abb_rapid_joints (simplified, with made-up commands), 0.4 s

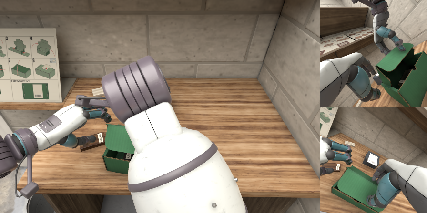R joints 31 16 -32 123 7 -100 33, 581 -40 973, -2 0 -100, 100 5 -2, 52, tips 21 22 153, 30 94 155, 6 95 155. L joints 9 40 -28 126 -6 -29 33, 585 115 951, 64 -19 -75, -64 40 -65, 52, tips 21 -21 153, 29 -94 155, 6 -94 154. Torso joints 555. Base. Camera 236 -166 1379, 73 20 -65, 25 -97 -1
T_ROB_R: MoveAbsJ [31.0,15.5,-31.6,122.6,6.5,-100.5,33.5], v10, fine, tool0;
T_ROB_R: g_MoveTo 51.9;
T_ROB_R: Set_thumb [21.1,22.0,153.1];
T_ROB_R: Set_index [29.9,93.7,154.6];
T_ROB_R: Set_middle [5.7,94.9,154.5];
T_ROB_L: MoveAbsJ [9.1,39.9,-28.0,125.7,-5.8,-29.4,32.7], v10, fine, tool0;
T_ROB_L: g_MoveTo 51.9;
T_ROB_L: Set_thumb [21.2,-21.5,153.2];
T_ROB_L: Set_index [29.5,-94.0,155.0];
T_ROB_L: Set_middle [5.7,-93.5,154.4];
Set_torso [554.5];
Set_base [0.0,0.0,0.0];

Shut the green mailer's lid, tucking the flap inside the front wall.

T_ROB_R: MoveAbsJ [22.7,20.0,-35.2,127.1,-7.1,-82.6,38.0], v100, fine, tool0;
T_ROB_R: g_MoveTo 41.3;
T_ROB_R: Set_thumb [21.8,27.8,152.6];
T_ROB_R: Set_index [30.0,88.3,154.1];
T_ROB_R: Set_middle [5.7,90.9,153.9];
T_ROB_L: MoveAbsJ [9.2,39.9,-28.0,125.7,-5.9,-29.5,32.7], v10, fine, tool0;
T_ROB_L: g_MoveTo 51.4;
T_ROB_L: Set_thumb [20.6,-22.3,153.2];
T_ROB_L: Set_index [29.5,-93.8,155.0];
T_ROB_L: Set_middle [5.7,-93.5,154.3];
Set_base [-0.1,0.0,0.0];
